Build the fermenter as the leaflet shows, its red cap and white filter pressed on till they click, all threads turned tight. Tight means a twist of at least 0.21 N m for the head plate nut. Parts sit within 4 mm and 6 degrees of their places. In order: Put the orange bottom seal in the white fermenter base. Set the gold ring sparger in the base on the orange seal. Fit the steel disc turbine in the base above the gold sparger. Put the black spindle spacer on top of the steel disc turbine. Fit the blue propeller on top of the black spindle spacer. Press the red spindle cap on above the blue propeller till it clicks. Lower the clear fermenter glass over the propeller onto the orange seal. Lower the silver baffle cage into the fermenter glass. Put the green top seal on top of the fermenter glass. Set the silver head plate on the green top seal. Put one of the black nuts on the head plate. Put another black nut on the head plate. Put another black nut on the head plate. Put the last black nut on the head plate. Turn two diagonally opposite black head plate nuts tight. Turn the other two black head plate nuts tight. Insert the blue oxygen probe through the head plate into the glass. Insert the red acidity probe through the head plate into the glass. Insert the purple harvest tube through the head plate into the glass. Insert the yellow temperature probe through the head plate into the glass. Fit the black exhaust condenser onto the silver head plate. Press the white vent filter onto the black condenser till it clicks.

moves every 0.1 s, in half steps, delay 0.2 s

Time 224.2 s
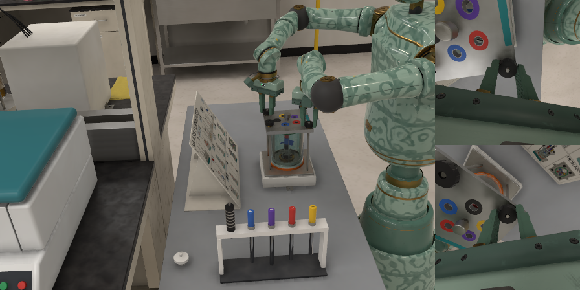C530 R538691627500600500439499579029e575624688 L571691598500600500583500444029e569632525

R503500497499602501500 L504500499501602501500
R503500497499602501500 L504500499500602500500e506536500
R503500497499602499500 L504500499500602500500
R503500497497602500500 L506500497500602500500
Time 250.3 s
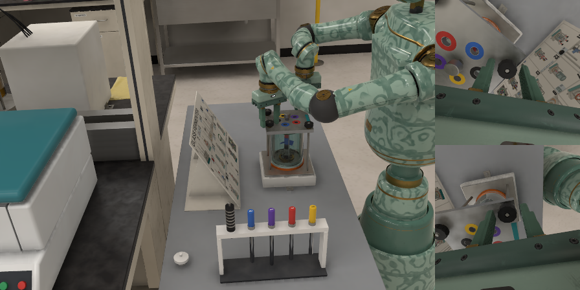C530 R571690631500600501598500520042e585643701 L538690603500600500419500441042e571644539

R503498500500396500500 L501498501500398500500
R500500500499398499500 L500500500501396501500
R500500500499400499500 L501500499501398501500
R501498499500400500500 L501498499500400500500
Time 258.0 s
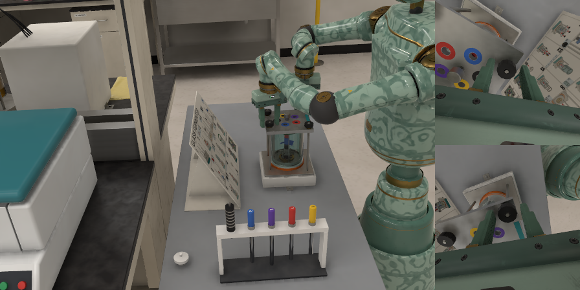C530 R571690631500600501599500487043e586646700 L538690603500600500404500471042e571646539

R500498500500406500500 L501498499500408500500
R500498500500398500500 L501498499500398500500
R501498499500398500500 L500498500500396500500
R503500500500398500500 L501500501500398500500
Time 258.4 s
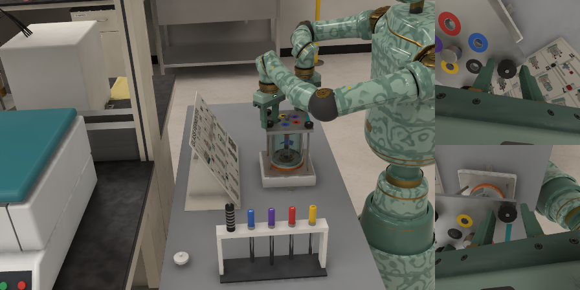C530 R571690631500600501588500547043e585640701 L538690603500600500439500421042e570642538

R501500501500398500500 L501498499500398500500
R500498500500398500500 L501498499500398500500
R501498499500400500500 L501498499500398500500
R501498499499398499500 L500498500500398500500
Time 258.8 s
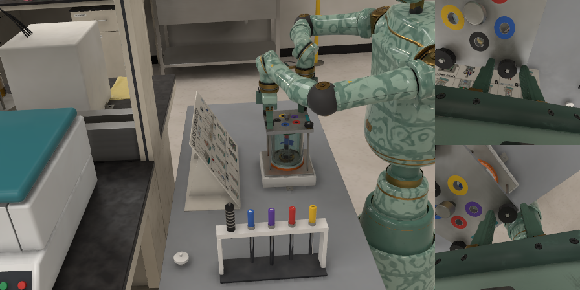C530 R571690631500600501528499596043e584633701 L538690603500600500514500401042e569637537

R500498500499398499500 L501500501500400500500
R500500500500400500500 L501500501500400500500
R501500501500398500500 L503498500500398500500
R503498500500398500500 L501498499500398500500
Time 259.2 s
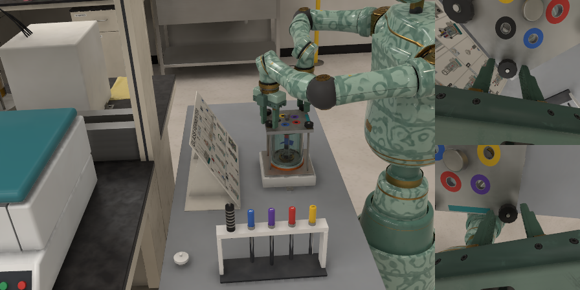C530 R571691631500600501452499588043e583627701 L538690603500600500580500440042e569632537

R501498499500400500500 L501498499500400500500
R500498500500398500500 L501500501500398500500
R500498500500398500500 L500498500500398500500
R501498501499398499500 L501498499500398500500
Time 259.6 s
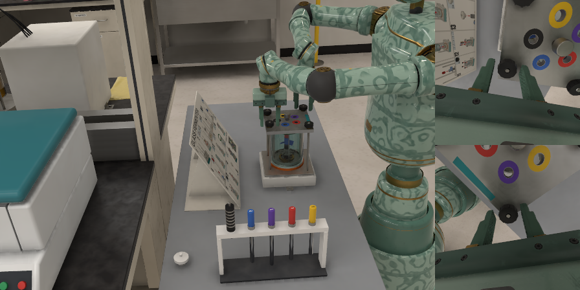C530 R572690631500600501402500519043e582622700 L538690603500600500597500523042e568627537

R501500501499398499500 L501498499500398500500
R500500500500398500500 L501498501500398500500
R501498499500398500500 L501500501500398500500
R501498499500398500500 L503500500500398500500
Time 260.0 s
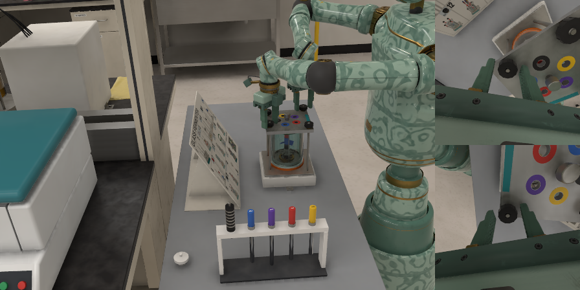C530 R571691631500600501412500452043e582617699 L538690603500600500560500580042e568621538

R500498500500398500500 L501498499500398500500e504464510
R501498501500398500500 L501498499500398500500
R500500500500398500500 L500498500500398500500
R501500499501398499500 L501498501500400500500
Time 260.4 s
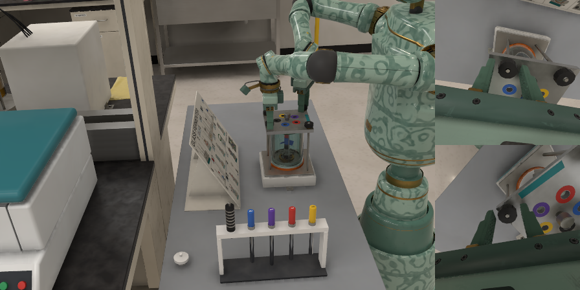C530 R572690631500600501482501402043e582611698 L538690603500600500476500597042e569614541

R500498500501398499500 L501498499500398500500
R500498500499398499500 L501498499500396500500
R501500501499420499500 L503500500500420500500
R503500500500462500500 L501500501500462500500
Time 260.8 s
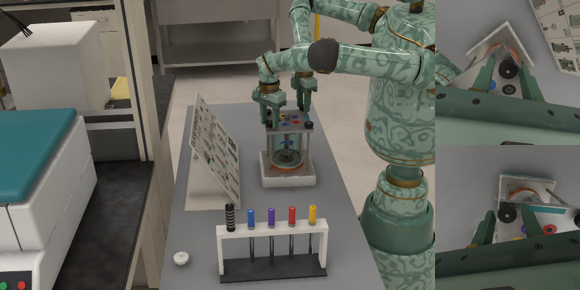C530 R571690631500600500555500416043e582607696 L538690603500600500415500553042e570609544

hold
hold
R500498500
R500498500500500500481 L501498499500502500481
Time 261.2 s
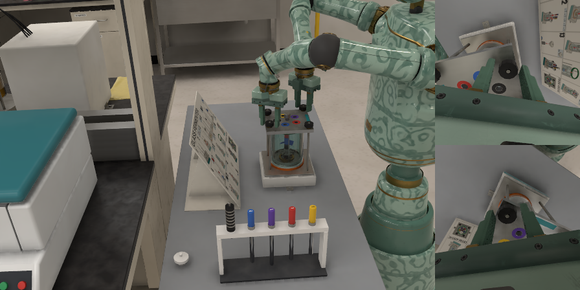C530 R572690631500600501562500422043e582606696 L538690603500600500411500545042e571608545

hold
hold
hold
R503500500500524500500 L503498500500524500500
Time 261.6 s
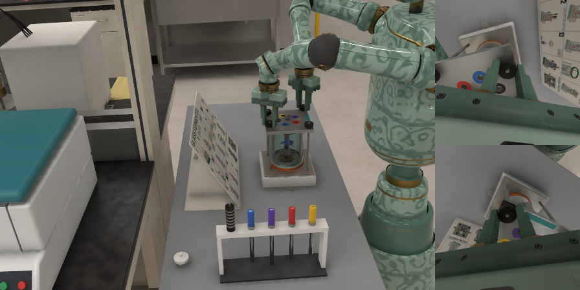C530 R571690631500600501562500422029e582606696 L538690603500600500411500546027e570608544

R503500500500566500492 L503498500500566500495
R501500499501592501500 L503498500500592500500
R501500499501602501500 L503498500500602500500e495526486
R501500499500604500500 L503498500500604500500
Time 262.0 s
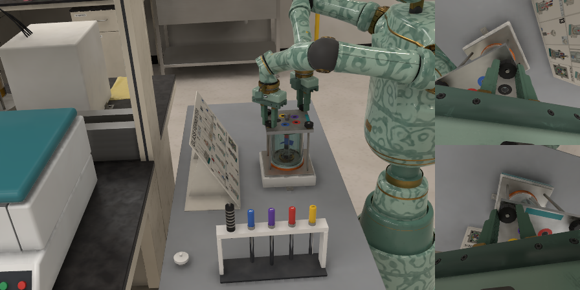C530 R571690631500600501524500403029e582609697 L538690603500600500437500578027e570611542

R501500499500602500500 L503498500500604500500
R501500499501600501500 L503498500500602500500
R501500499501602501500 L503498500501602499500
R501500499500602500500 L503498500501602499500
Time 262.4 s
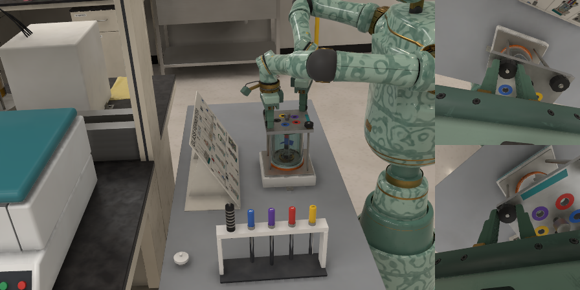C530 R571690631500600500448500414029e582613698 L538690603500600499512501599027e569617540

R501500499500602500500 L503498500501602499500e500520489
R501500499500604500500 L501498499501604499500
R501500499500602500500 L501498499500602500500
R501500499500600500500 L501498499500600500500
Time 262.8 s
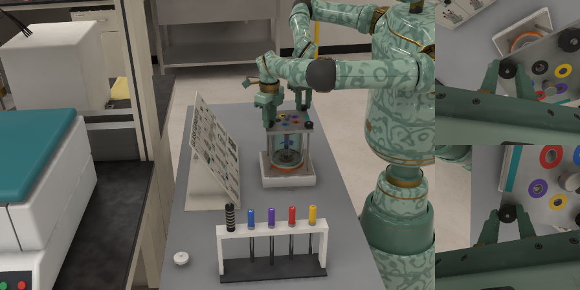C530 R571691631500600500403500477029e582619700 L538690603500600500579500561027e568623538

R501500499500600500500 L501498499500602500500
R501500499500602500500 L501498499500602500500
R501500499500602500500 L501498499500602500500
R501500499500604500500 L501498499500602500500
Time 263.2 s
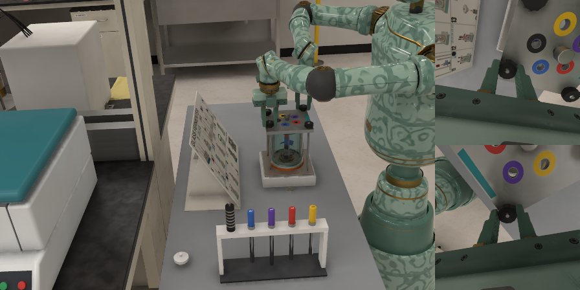C530 R571691631500600500420500561029e583624701 L538691603499600500597501477027e568629537

R501500499500602500500 L501498499500600500500
R501500499500600500500 L501498499500602500500
R501500499500602500500 L501498499500602500500
R501500499500602500500 L501498499500602500500
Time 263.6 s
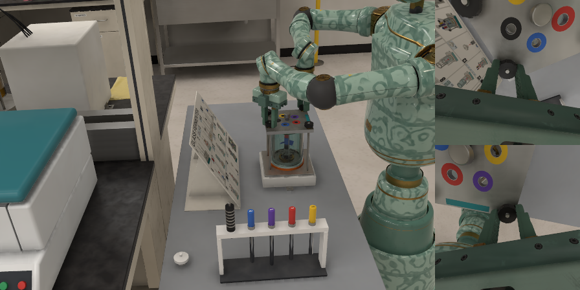C530 R571691631500600500477500597029e583630702 L538691603500600501561501421027e569635537

R501500499501602499500 L501498499500602500500
R501500499501602499500 L501498499500602500500
R501500499501602501500 L501498499500602500500
R501500499501600501500 L501498499499600501500
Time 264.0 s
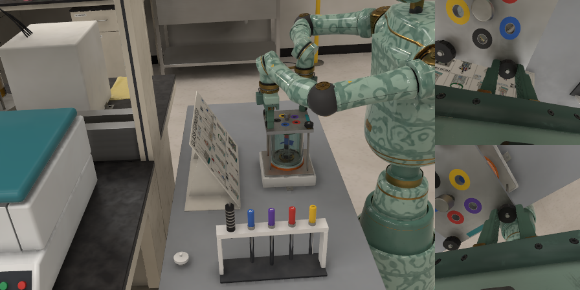C530 R571691631500600500561500579029e584636702 L538691603500600501477501403027e570640537

R501500499500602500500 L501498499499602501500
R501500499500604500500 L501498499499604501500
R501500499500602500500 L501498499499602501500
R501500499500578500500 L501498499499578501500
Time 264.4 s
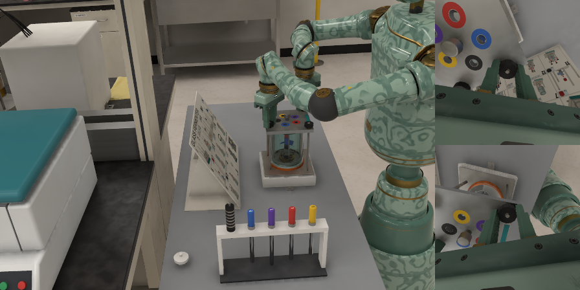C530 R572691631500600501599500512028e585643701 L538691603500600500415500448027e571645538

R501500499500534500500 L501498499499536501500
R501500499500508500500
hold
hold
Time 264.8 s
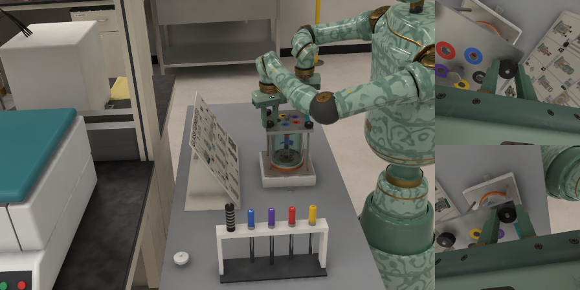C530 R572691631500600501599500486028e586646700 L538691603500600500404500472027e572647539

R501500499500500500514 L501498499500500500515
hold
hold
hold
R500498500500476500500 L500500500499476501500
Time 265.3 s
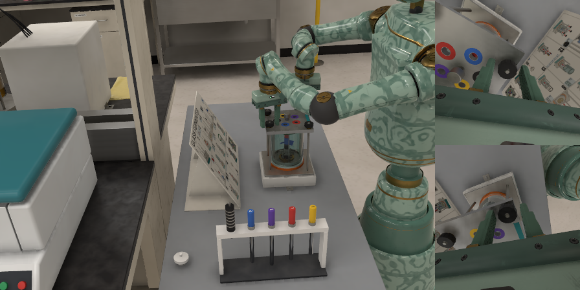C530 R572691631500600501599500486042e586646700 L538691603500600501404500472042e572646539

R500498500500434500500 L500500500499434501500
R501498499500406500500 L500498500500406500500
R501498499500400500500 L500498500501400499500
R501498501499398499500 L501498499500398500500
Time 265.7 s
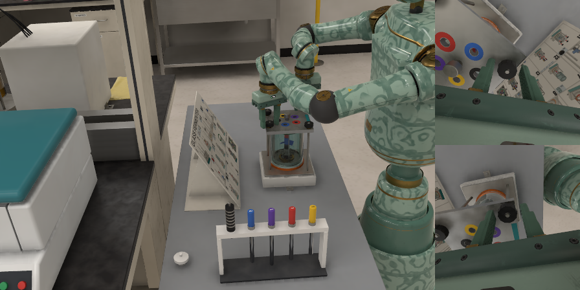C530 R571691631500600501596500529042e585642701 L538691603500600500425500434042e571644538

R501498501499398499500 L503500500500398500500
R501500499500398500500 L501498501500398500500
R501500499500398500500 L500498500500398500500
R500498500500396500500 L501498499500396500500
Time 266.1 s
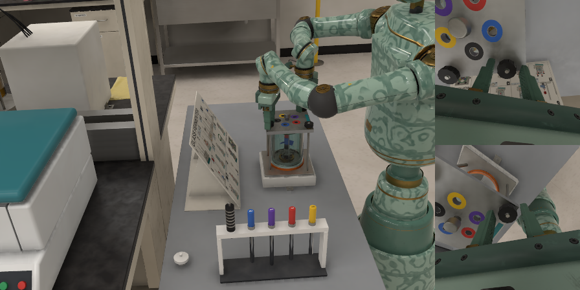C530 R572691631500600501556499583042e584636701 L538691603500600500483500401042e570639537

R500498500500398500500 L501500499500398500500
R503498500500400500500 L500498500500400500500
R503498500500398500500 L500498500500398500500
R500500500499398499500 L503500500500398500500
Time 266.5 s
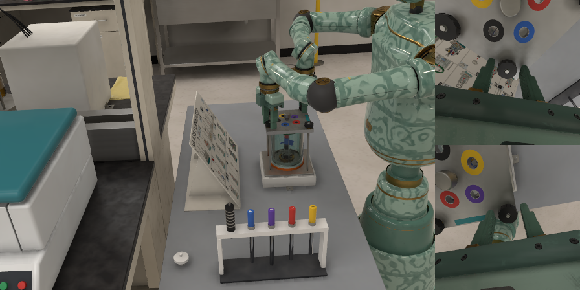C530 R571691631500600501480499598042e583629701 L538691603500600500559500419042e569634537

R500500500499398499500 L503498500500398500500
R500498500500398500500 L500498500500398500500
R501498499500400500500 L501498501500400500500
R503498500500398500500 L501498499500398500500
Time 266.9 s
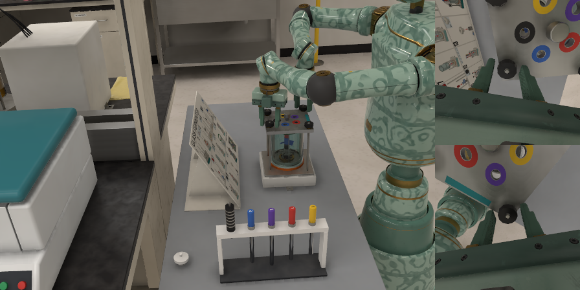C530 R572691631500600501417500555042e582623700 L538691603500600500599500484042e568629537

R501498501500398500500 L501500499500398500500
R500500500499398499500 L500500500500398500500
R500500500499398499500 L501498501500400500500
R500498500500398500500 L503498500500400500500
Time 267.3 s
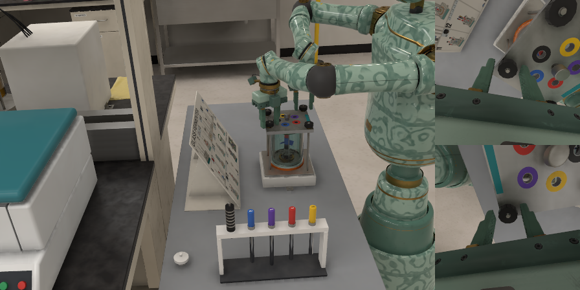C530 R572691631500600501402500479042e582618700 L538691603500600500580500559042e568623538

R501498499500400500500 L503498500500398500500
R503498500500400500500 L501498499500398500500
R501500501500398500500 L500498500500400500500e505466509
R500500500500398500500 L500498500500398500500
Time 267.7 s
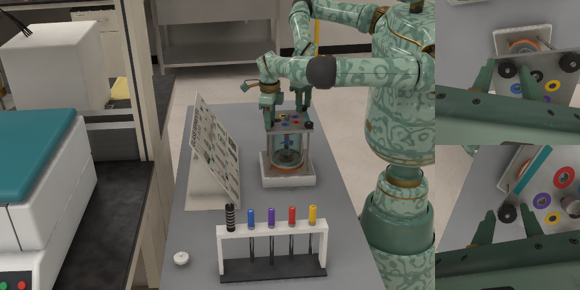C530 R572691631500600501454501411042e582613698 L538691603500600500505500600042e569617540

R500498500500400500500 L503500500500398500500
R500498500501400499500 L501500499500400500500
R501498499501398499500 L501498499500400500500
R501500499499422499500 L500498500500422500500
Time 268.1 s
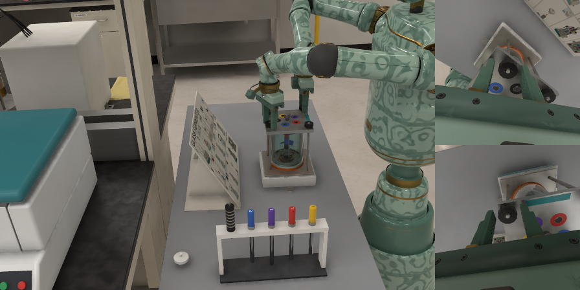C530 R571691631500600501521501402042e582608696 L538691603500600500440500580042e570611543

R501500501499464499500 L501498501500464500500
hold
hold
R501498499
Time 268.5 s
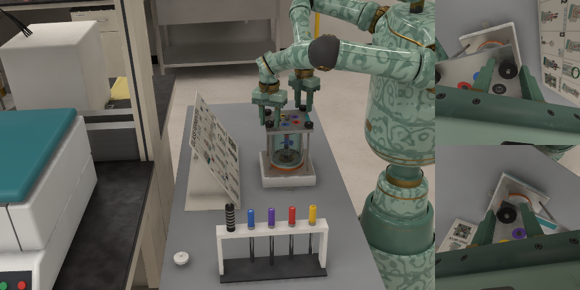C530 R571691631501600500562500422042e582606696 L538691603500600500411500546042e570608544

hold
R501498499501500501460 L501500499500500500460
R500500500501500501460 L501500499500500500460
R501500499500500500471 L500500500500500500460
hold
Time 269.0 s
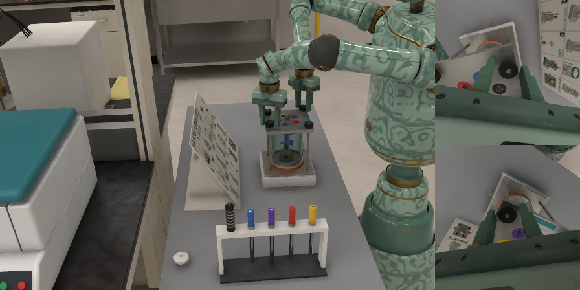C530 R571691631500600501562501422029e581606695 L538691603500600500411500546028e570608544

R501500499500506500500 L503498497500508500500
R501500499500544500500 L503498497500544500500
R501500499500582500500 L503498497500582500500
R501500499500598500500 L501498499500600500500e495524489
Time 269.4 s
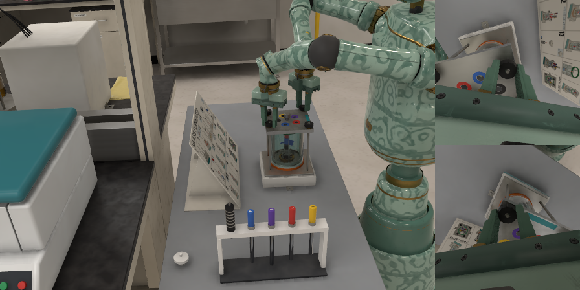C530 R571691631500600501557501418028e581607696 L538691603500600500415500552027e570609543

R501500499500602500500 L501498499500604500500
R501500499501602501500 L501498499500602500500
R501500499501604501500 L501498499500602500500
R501500499501602501500 L501498499500600500500
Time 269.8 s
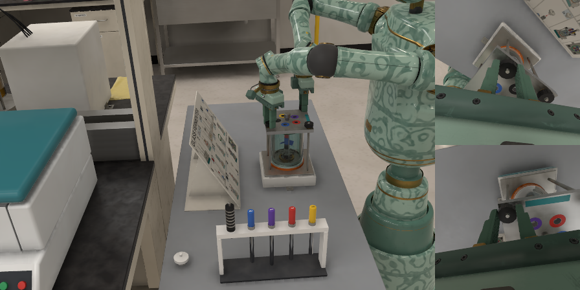C530 R571691631500600501485501401028e582612698 L538691603500600500474500596027e569615540

R501500499501602501500 L501498499500602500500
R501500499500602500500 L501498499500604500500
R501500499500600500500 L501498499500600500500
R501500499500604500500 L501498499501602499500e500520494
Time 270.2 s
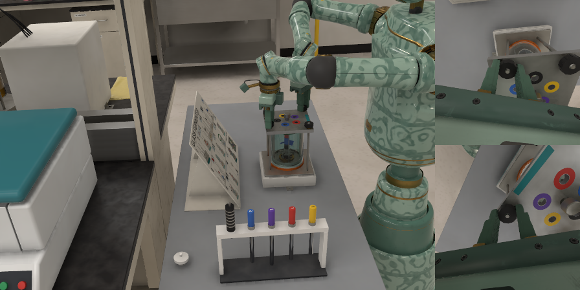C530 R571691631500600500419500441028e582617699 L538691603500600500550501587027e568622538

R501500499500604500500 L501498499501604499500
R501500499500602500500 L501498499500602500500
R501500499500602500500 L501498499500600500500
R501500499500602500500 L501498499500602500500
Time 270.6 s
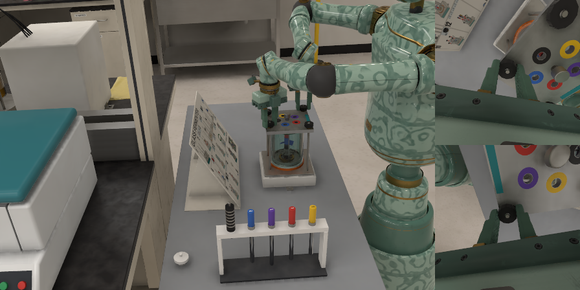C530 R571691631500600500403500525028e582622701 L538691603499600500599501517027e568627537

R501500499500602500500 L501498499500604500500
R501500499500600500500 L501498499500600500500
R501500499500602500500 L501498499500602500500
R501500499501602499500 L501498499500602500500
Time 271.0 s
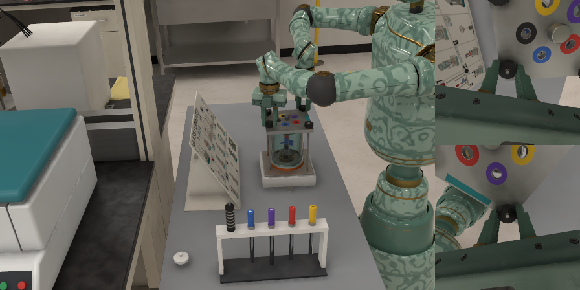C530 R571691631500600500442500581028e583628701 L538691603500600500587501450027e569633537

R501500499501602499500 L501498499500602500500
R501500499501600501500 L501498499500600500500
R501500499501602501500 L501498499500602500500
R501500499500602500500 L501498499500602500500
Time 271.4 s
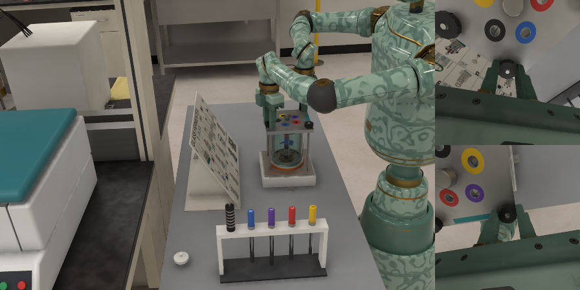C530 R571691631500600500516500599028e584634702 L538691603500600501526501403027e570638537

R501500499500602500500 L501498499499602501500
R501500499500604500500 L501498499499604501500
R501500499500600500500 L501498499500604500500
R500500497500604500500 L501498499500608500500
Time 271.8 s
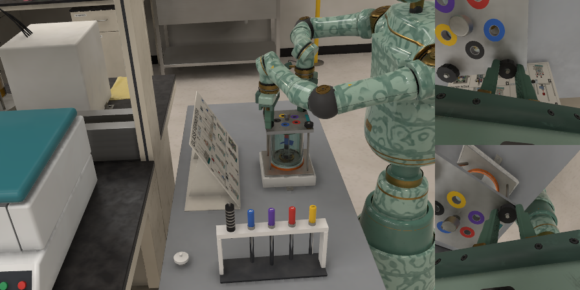C530 R571691631500600500586500551027e585640701 L538691603500600500444500417027e571643538

R500500497500598500500 L500498497500602500500
R500500497500564500500 L500500497500566500500
R501500499500528500500
hold
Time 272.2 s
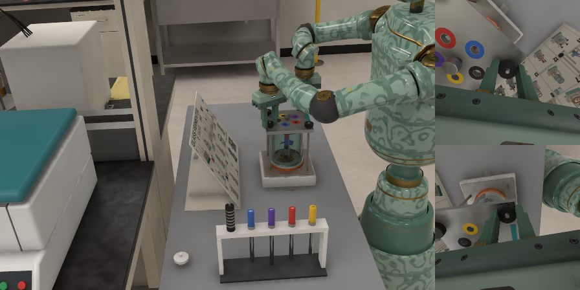C530 R572691631500600501600500494028e586646700 L538691603500600501406500466029e572646539

hold
L501500499499518501500
L501500499499532501500
L500500500500524500500
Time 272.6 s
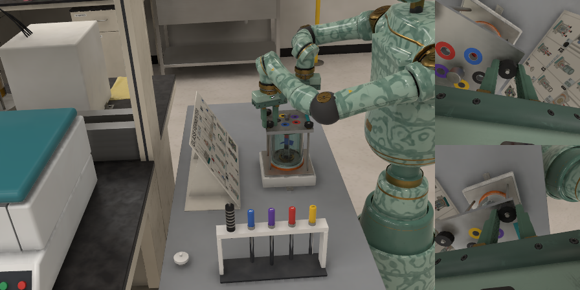C530 R571691631500600501599500489028e586646700 L538691603500600500404500473028e572647539

hold
hold
L500500500500516500500
L500500500500530500500
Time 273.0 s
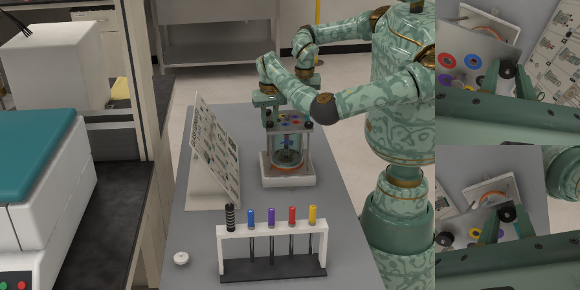C530 R571691631500600501599500488028e586646700 L538691603500600500401500487027e572647539

L501500499500524500500
hold
hold
R501500501500504500516 L501500499499508501517
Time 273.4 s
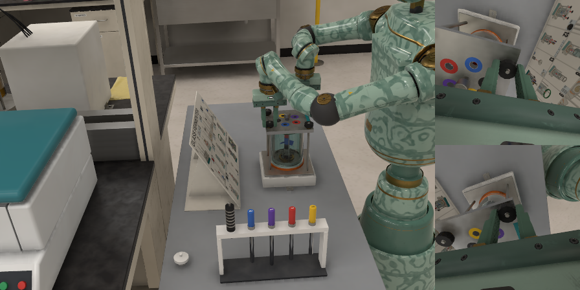C530 R571691631500600501599500488028e586646700 L538691603500600500400500499027e572648539

hold
L500500500500506500500
L500498500
R500496497500500500500 L501494499
